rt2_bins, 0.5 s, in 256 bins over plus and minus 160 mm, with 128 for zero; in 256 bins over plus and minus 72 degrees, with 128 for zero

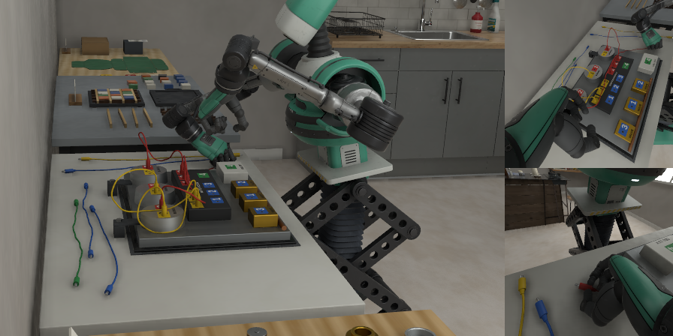R 274 -235 5, -36 -36 -86, -70 71 -1, 0, tips 18 34 106, 19 56 108, 7 43 66, -10 40 60, -21 40 54. L 396 369 261, -42 -13 -90, -73 64 25, 12, tips 18 -28 106, 17 -66 108, 7 -43 74, -10 -41 66, -22 -39 60. Base. Camera 766 1971 680, -24 -93 -29, -97 24 4

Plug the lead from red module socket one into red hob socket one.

0 145 151 215 145 112 136 254 128 129 128 129 127 127 128 129 127 128 129 127 127 130 126 128 128 128 128 128 128 224 128 128 128 128 128 128 128 128 128 128 128 128 128 128 128 128 128 128
